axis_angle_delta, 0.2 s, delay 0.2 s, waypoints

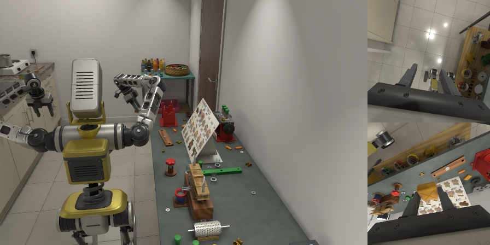R 453 -216 276, -8 -47 -88, 99 -17 0, 44. L 293 271 333, 30 0 -95, 0 -100 0, 57. Base. Camera -1085 -258 911, 89 -14 -43, -15 -99 2

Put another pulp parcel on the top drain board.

right position: 0.1 0.0 -0.1; rotation: 0.28 0.34 0.90 0.3; gripper: 4.2
left position: 0.1 0.0 0.0; rotation: -0.01 1.00 0.03 0.1
base: -0.3 0.0 -0.8
